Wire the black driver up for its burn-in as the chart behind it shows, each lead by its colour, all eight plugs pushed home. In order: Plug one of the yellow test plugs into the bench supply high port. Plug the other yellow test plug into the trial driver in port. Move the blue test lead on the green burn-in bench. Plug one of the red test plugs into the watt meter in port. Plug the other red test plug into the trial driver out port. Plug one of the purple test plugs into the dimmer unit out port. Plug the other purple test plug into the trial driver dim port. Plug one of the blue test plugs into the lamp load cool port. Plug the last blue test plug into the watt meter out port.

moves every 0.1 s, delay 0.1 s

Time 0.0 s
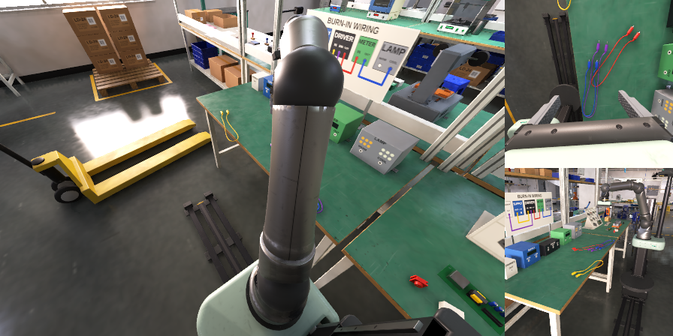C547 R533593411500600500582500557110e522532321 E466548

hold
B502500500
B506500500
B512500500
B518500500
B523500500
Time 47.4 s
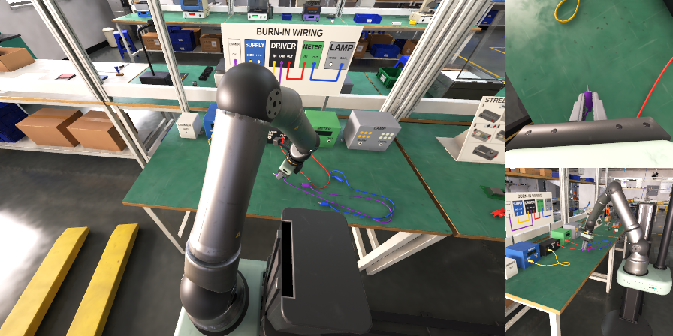C547 R524653383473595518554500584013e496536322 E416548

R444495529500515500500
R444496529500516500500
R445497529500517500500
R445498529500517501500
R445498529501517501500
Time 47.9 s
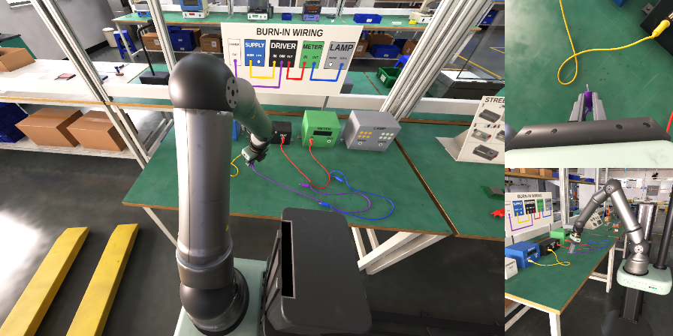C547 R493651399480595525577500563013e480535323 E416548

R445498530501517500500
R445500529500517500500
R445501530500517500500
R445501530500517500500
R446501530500517500500
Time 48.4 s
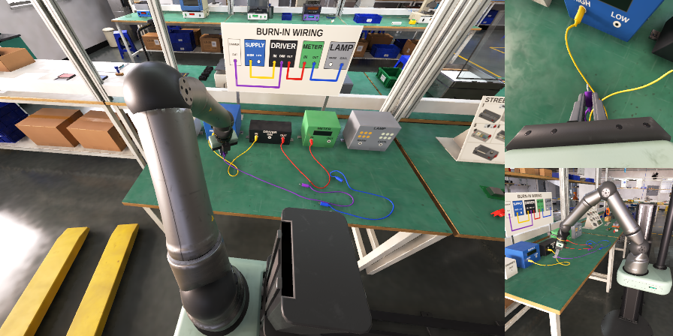C547 R462651416489595530594500535013e457541327 E416548

R446502531501516500500e449526509
R446502531501515500500e451531509
R446503532500514500500
R448504533500514500500
R449506534501513501500
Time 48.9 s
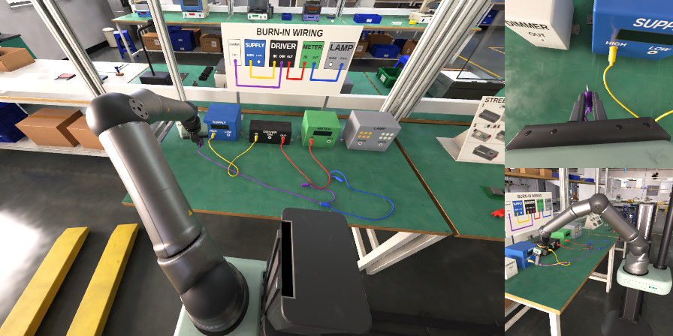C547 R432652433498595532600500506013e432560334 E416548

R452507534501511501500
R465508530501507500500
R478509525501504500500
R490505515
hold
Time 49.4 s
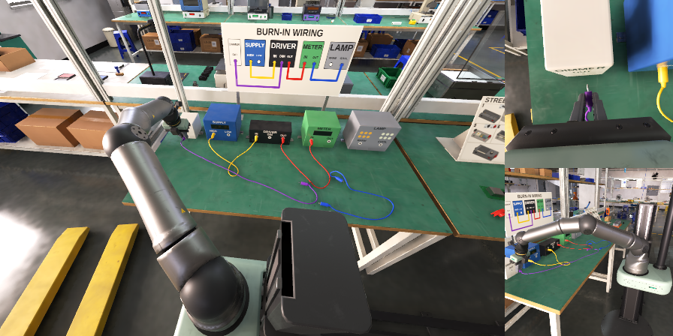C547 R412657449504595532600499491013e426581343 E416548

hold
hold
hold
hold
hold
hold
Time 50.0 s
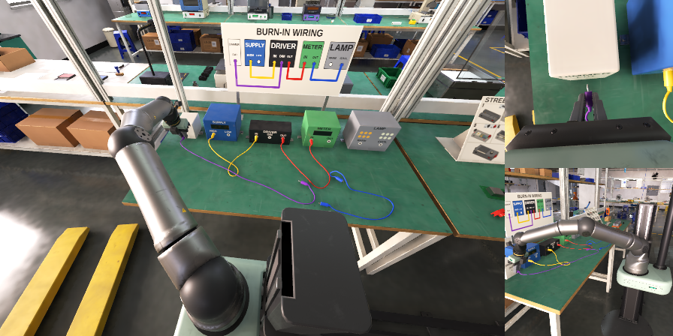C547 R411657449503594533600500491013e426580343 E416548

R500499504499501500500
R500498508498501500500
R501499509498500500500
R501500508
R501500507
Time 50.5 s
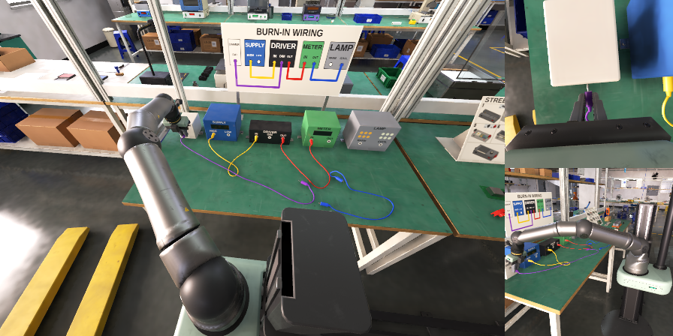C547 R412656452503595530600500490013e429585347 E416548

R501500508
R501499509
R501499510
R501499510
R502499511
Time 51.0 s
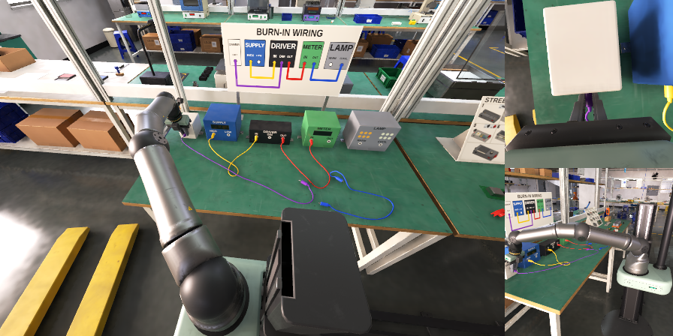C547 R412656455503596529600499490013e431590351 E416548

R501499509
R501499508
R501499506
R501499503
R501499501
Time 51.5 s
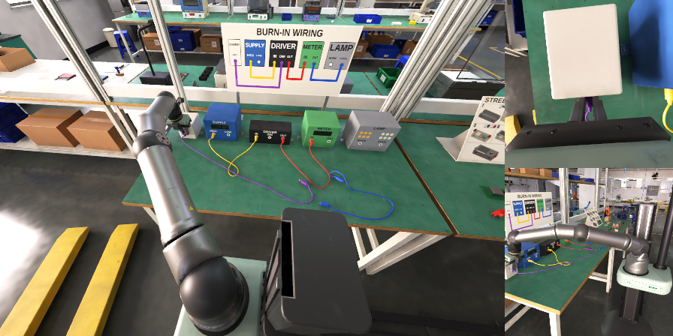C547 R412656456503596529600500490013e431590351 E416548

R501499500
R501499499
hold
hold
R501499499500500500513
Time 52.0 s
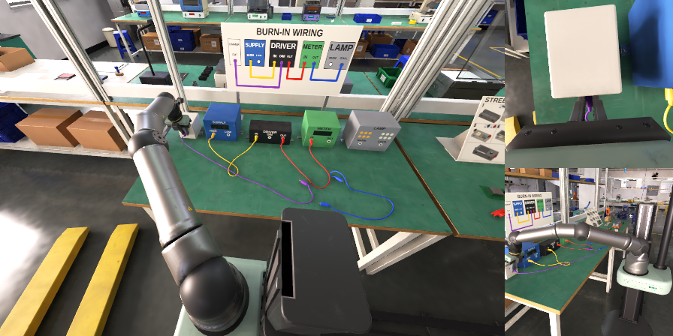C547 R412656455503595531600500491013e431588350 E416548

hold
hold
R499500500
R500498500
R500491498
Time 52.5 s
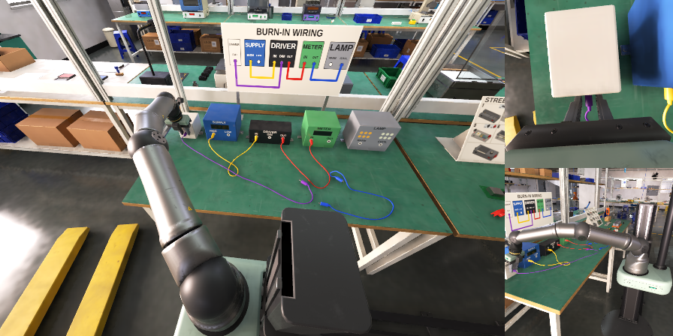C547 R412656455503595531600500491026e431588350 E416548

R501483494
R509478484500497500500
R520476474499493500500
R532481466498489500500
R541490461498485500500e514448472
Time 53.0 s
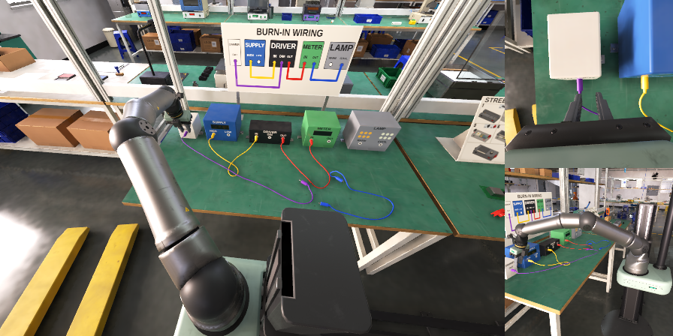C547 R421645445500595530600500501026e432568340 E416548

R545495460498483500500
R543498461498483499500
R536500468498487499500
R525501476498492499500
R513501488
